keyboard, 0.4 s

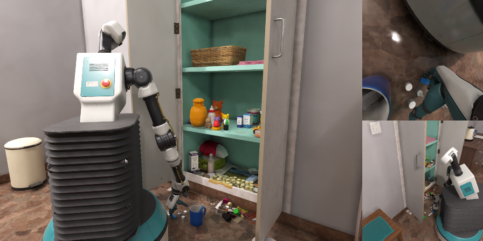R -29 820 1281, 38 85 36, -80 50 -33, 69, tips 15 -12 123, 15 101 125, 6 43 74, -10 40 66, -21 39 59. Camera 860, 0 19 98, 100 2 0

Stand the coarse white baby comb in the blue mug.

> x3 index 0 -4 0
